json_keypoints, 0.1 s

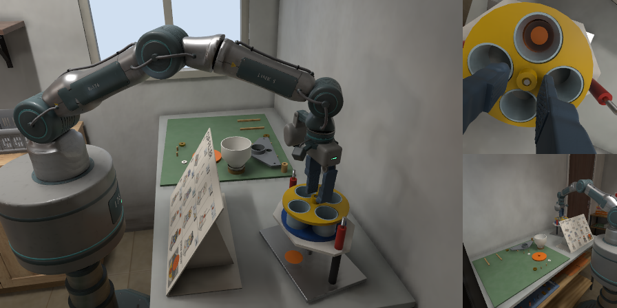R 717 -257 219, 0 0 -100, -23 97 0, 36. Base. Camera 411 -946 733, 12 86 -49, 99 -15 -1
{"arm": {"points": [717.6, -257.2, 339.1, 723.6, -284.2, 219.0, 710.9, -229.5, 219.2]}, "base": [0.0, 0.0, 0.000]}

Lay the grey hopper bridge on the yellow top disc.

{"arm": {"points": [717.7, -235.4, 372.7, 723.2, -255.5, 252.5, 711.2, -214.2, 252.8]}, "base": [0.0, 0.2, 0.000]}
